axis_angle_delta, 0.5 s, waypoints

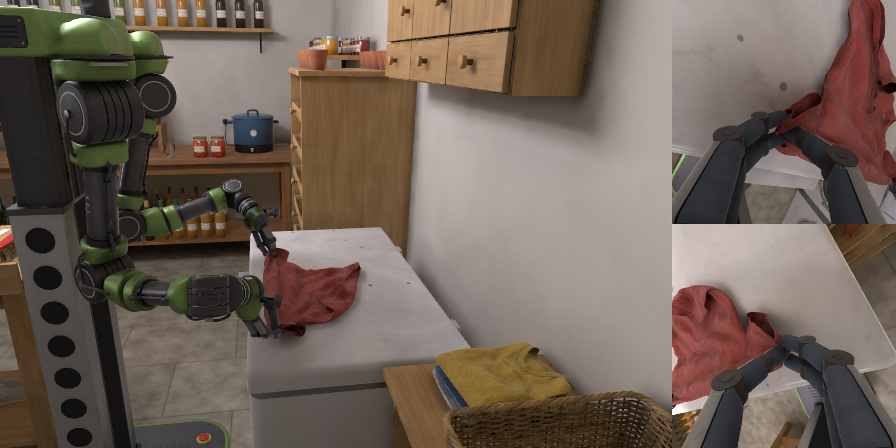R 396 -267 906, 41 33 -85, -34 -81 -48, 0, tips 0 -5 146, 12 5 147, -12 6 147. L 404 185 905, 39 -32 -86, 38 -80 47, 0, tips 0 6 145, 12 -6 147, -12 -4 146. Base. Camera 392 -1234 1484, 14 94 -32, 99 -14 1

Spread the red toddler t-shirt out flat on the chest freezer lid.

right position: 1.0 -0.1 -1.6; rotation: -0.19 0.98 0.02 2.1; thumb: 0.0 2.9 -1.9; index: 0.0 -2.4 -1.4; middle: 0.0 -2.2 -1.2
left position: 0.2 0.0 -1.5; rotation: 0.99 0.14 0.00 0.5; gripper: 0.0; thumb: 0.0 -2.8 -1.8; index: 0.0 2.4 -1.3; middle: 0.0 2.2 -1.1
base: 0.0 0.0 0.0
